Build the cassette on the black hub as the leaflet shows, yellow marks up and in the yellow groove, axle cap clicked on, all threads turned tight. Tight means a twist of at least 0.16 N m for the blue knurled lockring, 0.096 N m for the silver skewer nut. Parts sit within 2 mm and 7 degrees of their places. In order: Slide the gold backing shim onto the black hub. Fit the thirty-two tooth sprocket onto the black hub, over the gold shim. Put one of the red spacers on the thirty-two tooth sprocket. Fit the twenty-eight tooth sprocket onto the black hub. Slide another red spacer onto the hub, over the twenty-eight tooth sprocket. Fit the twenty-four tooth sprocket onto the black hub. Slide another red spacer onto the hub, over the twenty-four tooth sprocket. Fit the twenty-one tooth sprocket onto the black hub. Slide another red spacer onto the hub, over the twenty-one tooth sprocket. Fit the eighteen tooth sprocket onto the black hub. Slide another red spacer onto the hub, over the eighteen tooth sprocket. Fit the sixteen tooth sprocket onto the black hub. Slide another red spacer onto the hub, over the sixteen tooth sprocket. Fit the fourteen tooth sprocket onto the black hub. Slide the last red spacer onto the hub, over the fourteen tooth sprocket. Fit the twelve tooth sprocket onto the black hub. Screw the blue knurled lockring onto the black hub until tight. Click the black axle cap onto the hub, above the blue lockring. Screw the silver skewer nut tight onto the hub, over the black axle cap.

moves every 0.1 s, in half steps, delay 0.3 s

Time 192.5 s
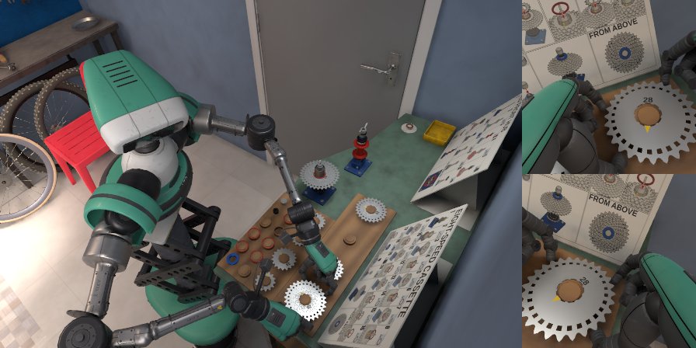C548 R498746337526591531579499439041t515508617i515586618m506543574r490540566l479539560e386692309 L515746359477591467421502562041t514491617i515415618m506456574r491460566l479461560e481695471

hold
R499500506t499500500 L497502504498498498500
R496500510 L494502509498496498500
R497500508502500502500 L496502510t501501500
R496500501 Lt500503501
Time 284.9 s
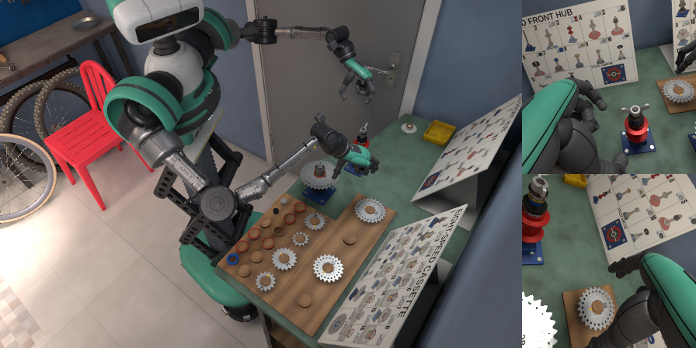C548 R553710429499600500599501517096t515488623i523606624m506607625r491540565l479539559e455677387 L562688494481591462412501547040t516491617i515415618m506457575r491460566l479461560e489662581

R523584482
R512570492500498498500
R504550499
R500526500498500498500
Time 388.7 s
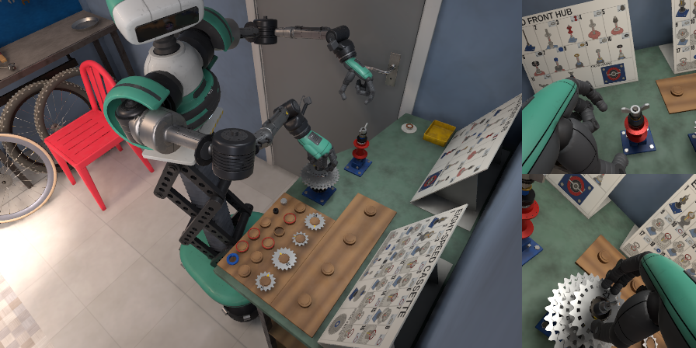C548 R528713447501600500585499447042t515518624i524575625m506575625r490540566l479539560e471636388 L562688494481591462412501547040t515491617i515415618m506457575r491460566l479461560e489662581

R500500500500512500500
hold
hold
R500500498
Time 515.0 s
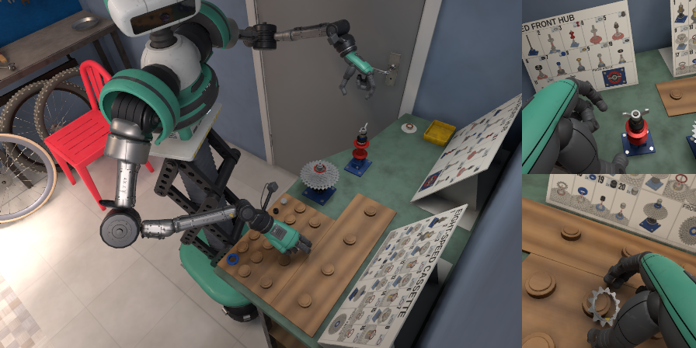C548 R504743395529592526574496432064t515508624i523586626m507586626r490540566l479539560e390683378 L562683494480591462412500547040t515491617i515415618m506457575r491460566l479461560e488666576

Rt500505500m500495500
Rt500504500i500496500m500495500
Rt500504500m500495500
Rt500502499i500497499m500499499
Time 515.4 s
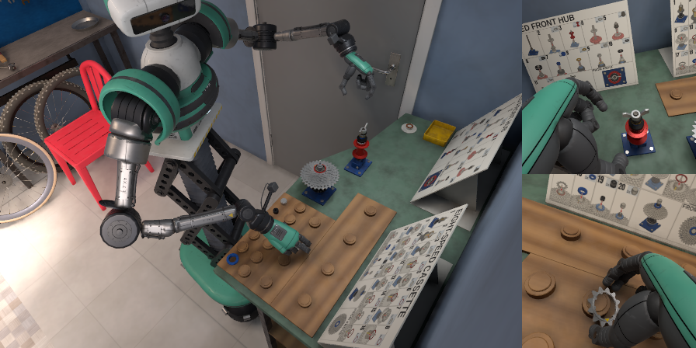C548 R504743394529592526574496432054t515512624i523581626m506582626r490540566l479539560e390683378 L562683494480591462412500547040t515491617i515415618m506457575r491460566l479461560e488666576

Rt500505499i500495499m500498499r500501498l500500498
R500500500r500500497
Rt500505500i500497500m500498500r500500498
Rt500501500i500499500m500499500r500500501l500500501
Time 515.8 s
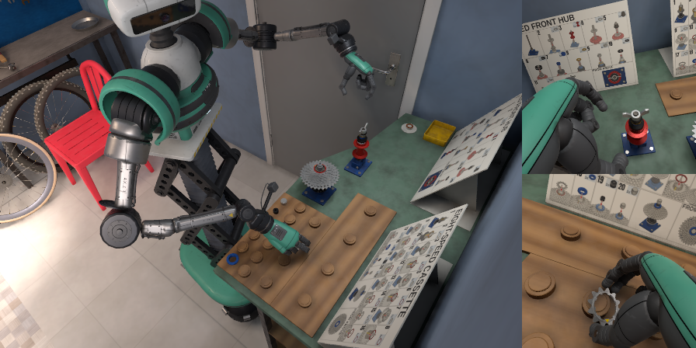C548 R504743394529592526574496432049t515514624i523577626m506579625r490540566l479539560e390683378 L562683494480591462412500547040t515491617i515415618m506457575r491460566l479461560e488666576

Rt500499500i500501500m500501500r500500502
Rt500498500i500502500m500502500
Rt500498500i500503500m500503500
Rt500497500i500503500m500503500
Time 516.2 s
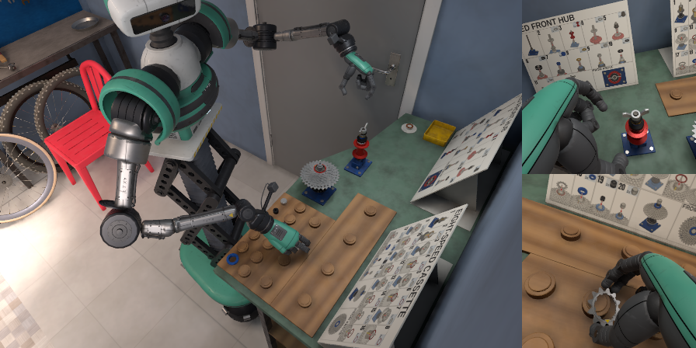C548 R504743394529592526574496432049t515514624i524576626m506578625r490540564l479539558e390683378 L562683494480591462412500547040t515491617i515415618m506457575r491460566l479461560e488666576

Rt500496500i500505500m500505500
Rt500498500i500506500
Rt500499500i500504500
Rr500500501
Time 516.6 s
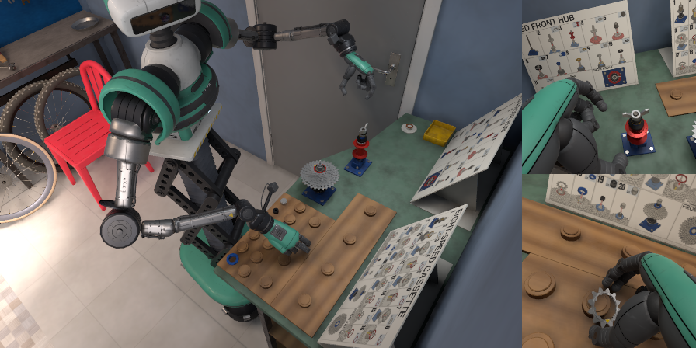C548 R504743394529592526574496432054t515511624i524579625m506581625r490540565l478539559e390683378 L562683494480591462412500547040t515491617i515415618m506457575r491460566l479461560e488666576

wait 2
R500500500498502500500t500506500i500495500m500495500
R498500502496502497500
Rt500506500i500495500m500495500
R498500502498500500500t500504500i500495500m500495500
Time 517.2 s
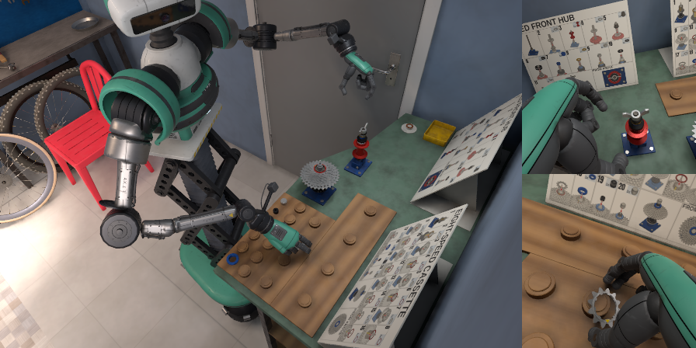C548 R504743394529592526573496432061t515509624i524584626m506585625r490540566l478539559e390683378 L562683494480591462412500547040t515491617i515415618m506457575r491460566l479461560e488666576

Ri500498500m500498500r500500499
Rt500506500i500498500m500498500r500500497l501500498
hold
Rt500507499i499497499m500496499r500500497l501500497
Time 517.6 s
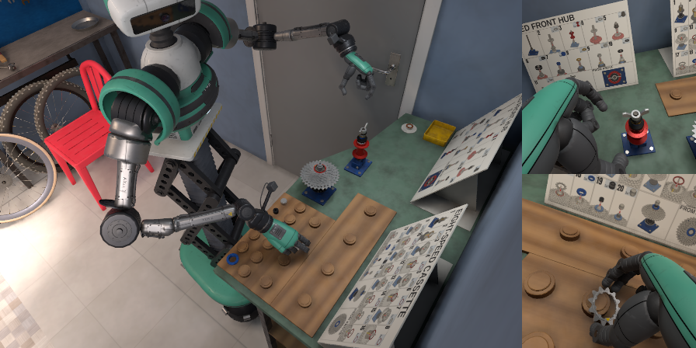C548 R503743395530592524573494432049t515514624i524578626m506579625r490540566l478539559e390684379 L562683494480591462412500547040t515491617i515415618m506457575r491460566l479461560e488666576

R500498500i499496499r500500497
R500494500m500495499r500500497l500500498
R500490500i500497500r500500497l500500498
R500486500
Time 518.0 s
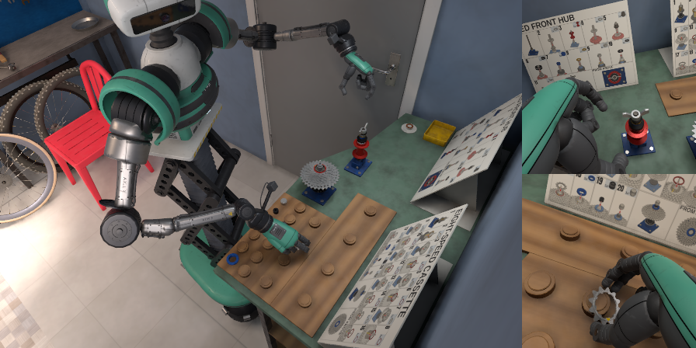C548 R503743395530592524573494432048t515516624i524578625m506579625r490540563l479539557e390684379 L562683494480591462412500547040t515491617i515415618m506457575r491460566l479461560e488666576

R500486500t500505500i500498500m500496499r500501498l500501498
R500490500
Rt500505500m500495499l500501499
Rr500502499
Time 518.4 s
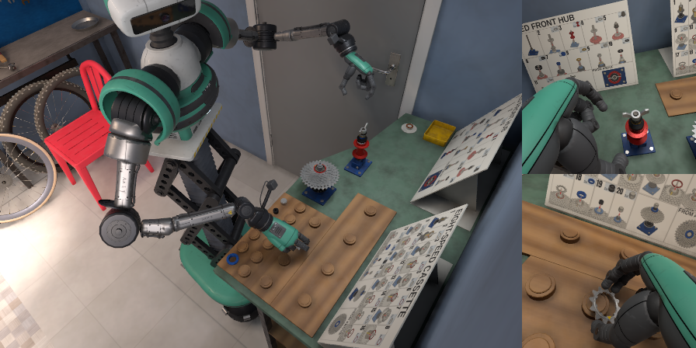C548 R503741395530592524573494432044t515518624i524575625m506578625r490540560l479539554e390683378 L562683494480591462412500547040t515491617i515415618m506457575r491460566l479461560e488666576

Rt500504500m500496500r500501500
Rt500502500i500501500m500497500r500501501l500500501
R500504500r500500502l501500502
R500510500t500501500r500499503l501499503
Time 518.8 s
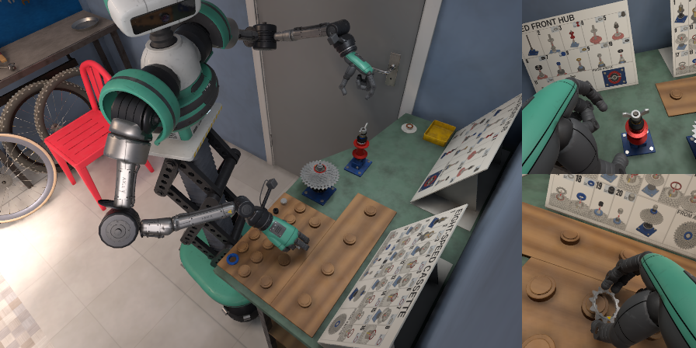C548 R503741395530592524573494432043t515518624i523574625m506578625r490541558l478541553e390683378 L562683494480591462412500547040t515491617i515415618m506457575r491460566l479461560e488666576

R500514500m500498499r500499503
R500512500r500499503l500499502
R500506500t500501500l500500502
hold
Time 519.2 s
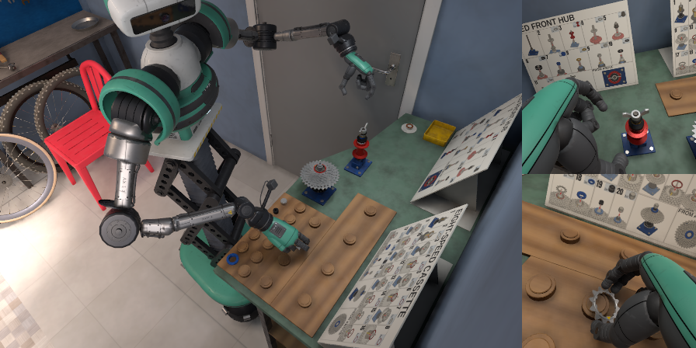C548 R504742395530592524573494432044t515517624i523575625m506578626r490541561l479540555e390683378 L562683494480591462412500547040t515491617i515415618m506457575r491460566l479461560e488666576

Rt500503500m500497500
hold
Rm500498500r500500499l500500499
Rt500500499m500500499r500500499
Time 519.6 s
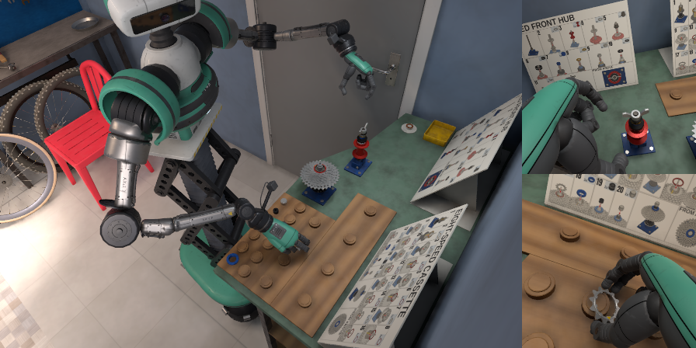C548 R504743395530592524573494432045t515517625i523575625m507578625r490540563l479540558e390684379 L562683494480591462412500547040t515491617i515415618m506457575r491460566l479461560e488666576

R500496502t500497500m500502500r500500501l500500501
R500494502t500496500i500502500m500503500r500500501l500500501
R500490500t500496500i500503500m500503500
R500478498t500495500i500504500m500504500e500488486
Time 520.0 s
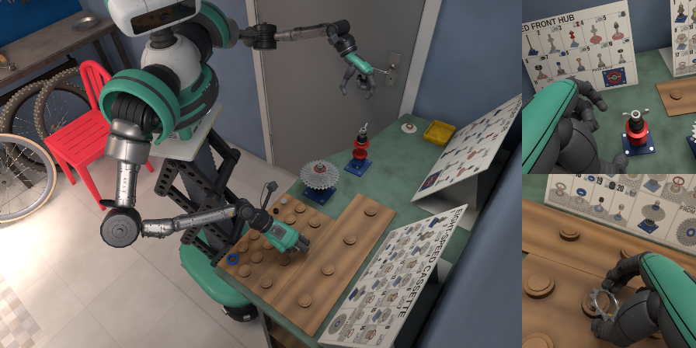C548 R504743394530592524573494432042t515519624i523575625m507577625r490540563l479540557e390684379 L562683494480591462412500547040t515491617i515415618m506457575r491460566l479461560e488666576

R500462498t500492500i500508500m500507500r500500501e501482482
R500456498t500493500i500508500l500500501e501482482
R500460500m500503500r500500502e500484486
R500476500
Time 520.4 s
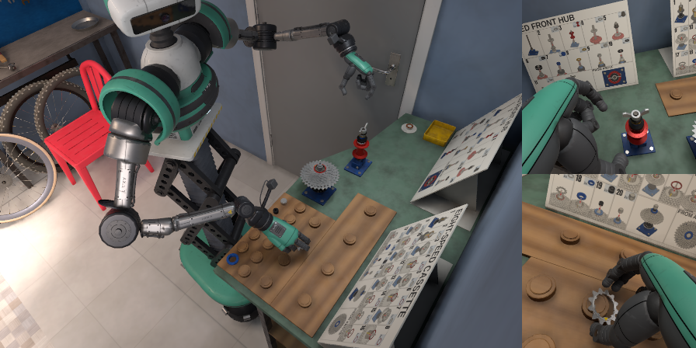C548 R504741395530592524573494432050t515515624i523578625m507581625r490540564l478540558e390683378 L562683494480591462412500547040t515491617i515415618m506457575r491460566l479461560e488666576

hold
R500498500l501500501
hold
hold
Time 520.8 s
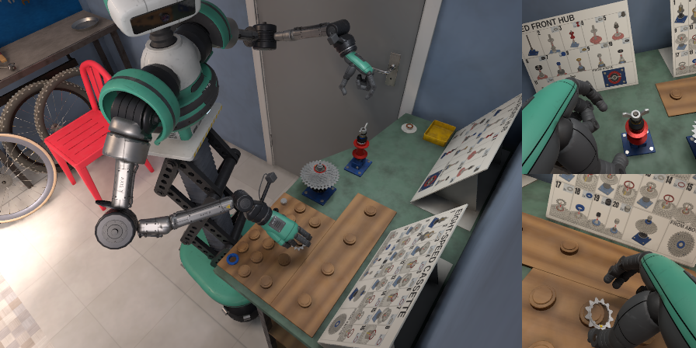C548 R504733395530592524573494432063t515508624i524586625m507586625r490540566l478540559e390680375 L562683494480591462412500547040t515491617i515415618m506457575r491460566l479461560e488665576

hold
R502498498500492500500
R507498497500482500500
R507506497500472500500
R505516497500468498500
R501518496502472498500
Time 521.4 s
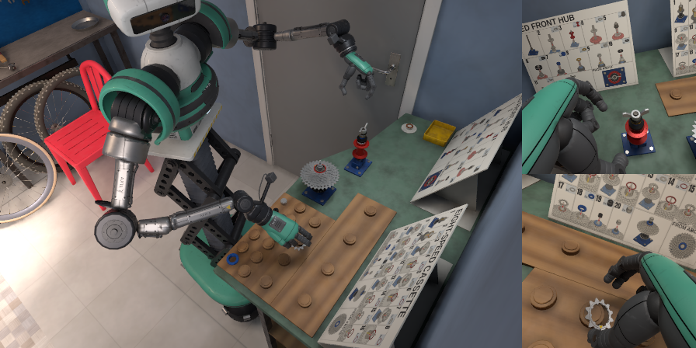C548 R504733394529592525575494435063t515507624i524586625m507586625r491540566l479539560e390679374 L562683494480591462412500547040t515491617i515415618m506457575r491460566l479461560e488665576

R500512498502480500500
hold
R500500500
hold
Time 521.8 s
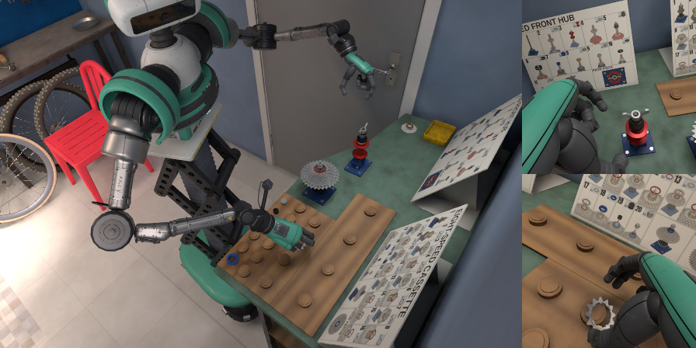C548 R505736394524592531587494451063t515507624i524586625m507586625r491540566l479539560e392673369 L562683494480591462412500547040t515491617i515415618m506457575r491460566l479461560e488665576

hold
R498514500
R498526502
R498530502
R500522500
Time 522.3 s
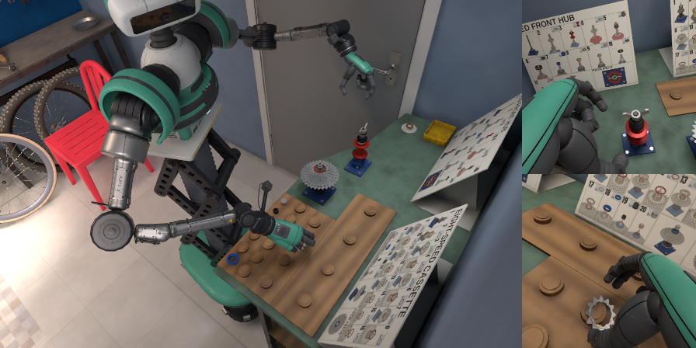C548 R505736394523592532588494453063t515507624i524586625m507586625r491540566l479539560e393672368 L562683494480591462412500547040t515491617i515415618m506457575r491460566l479461560e488665576

R500518500
R500512500
R500508500
hold
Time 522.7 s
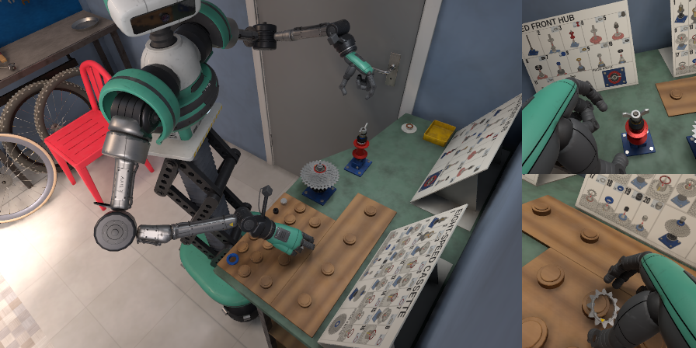C548 R504742394523592532588495453063t515507624i524586625m507586625r491540566l479539560e393675369 L562683494480591462412500547040t515491617i515415618m506457575r491460566l479461560e488665576

hold
hold
R500498500498500498500t500506500i500494500m500495500
R500498500496500497500
Ri500494500m500495500
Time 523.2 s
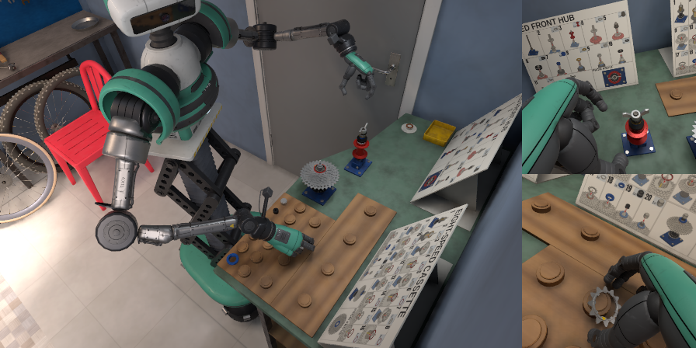C548 R504743394523592532588494453063t515507624i524586625m507586625r491540566l479539560e393676370 L562683494480591462412500547040t515491617i515415618m506457575r491460566l479461560e488665576

Rt500504500i500495500m500495500
Rt500504500m500495500
Rt500504500
Rt500503500i500499500m500499500l500500499
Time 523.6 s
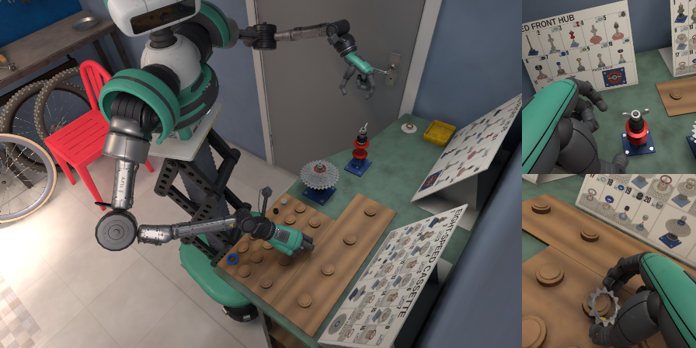C548 R504743394524592530588493453053t515513624i523580625m507581625r491540566l479539560e392676371 L562683494480591462412500547040t515491617i515415618m506457575r491460566l479461560e488665576

Rt500506499i500498500m500498499r500500497l500500497
hold
R500492502t500507499i500496500m500496499
R500482500r499500497l500500498
R500468500498502502500l500500498
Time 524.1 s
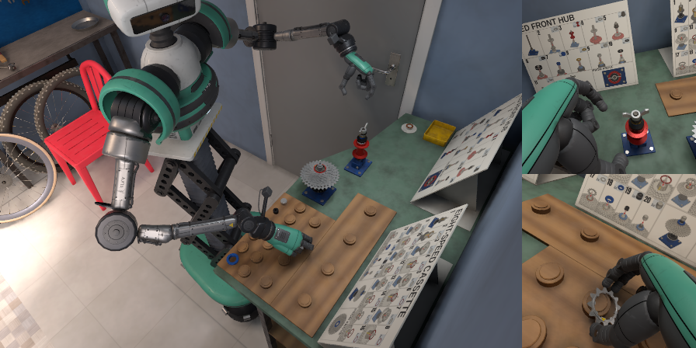C548 R504743394524592530588493453049t515514624i524578625m507579625r491540565l479540559e392676371 L562683494480591462412500547040t515491617i515415618m506457575r491460566l479461560e488665576

R502452502495504503500t500505500i500498500m500495500r500500497l500500498
R503428507495508507500l500501498
R508410513492510509500i500498500m500494499r500501498e519482481
R516410535492510509500t500503500i500499500m500496499
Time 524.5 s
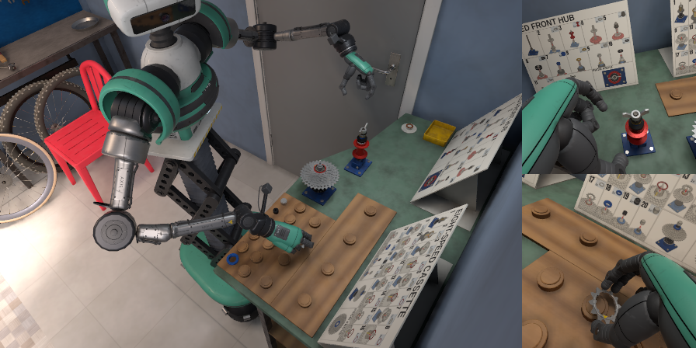C548 R504739394523593529587493452043t515518624i524574625m507578625r490540561l479540555e392675370 L562683494480591462412500547040t515491617i515415618m506457575r491460566l479461560e488665576

R527418559490512511500t500502500r500501500
R534428577492512511500i500501500r500500502l501499501
R539434584492510511500t500502500m500497499l501499502
R540440588492510511500t500501500r500500503l500499503
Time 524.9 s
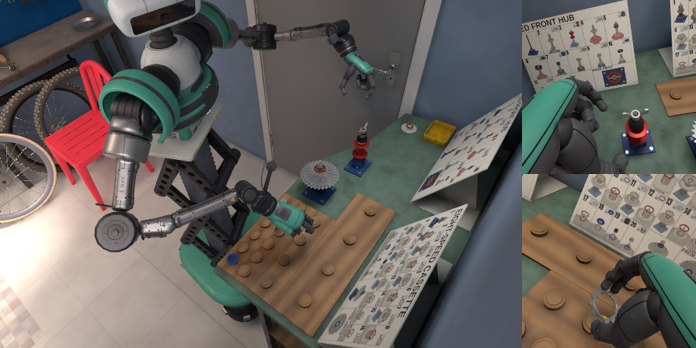C548 R506722399520595523584495446043t515517624i524573625m507577626r490541559l478541554e396673367 L562683494480591462412500547040t515491617i515415618m506457575r491460566l479461560e488666576

R540442590490510511500
R539450592490512511500m500498500r500500502l500500502e624524571
R541460594490512511500
R541474596492510511500r500500502
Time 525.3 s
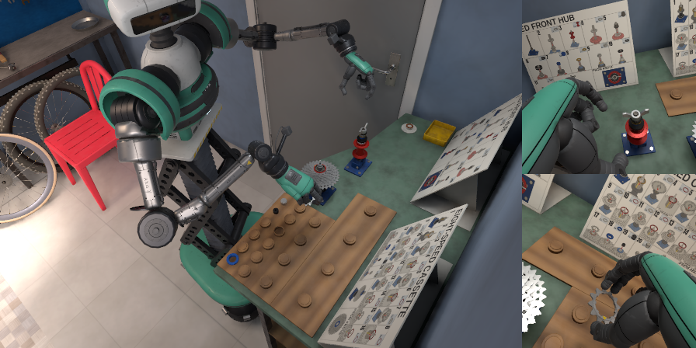C548 R513710413515597517580498440044t515516624i524574625m507577625r490541561l479540556e414685377 L562683494480591462412500547040t515491617i515415618m506457575r491460566l479461560e488666576

R541490596492510511500l500500501
R535504583492510509500
R528518565493510507500t501501500
R517534541493508507500
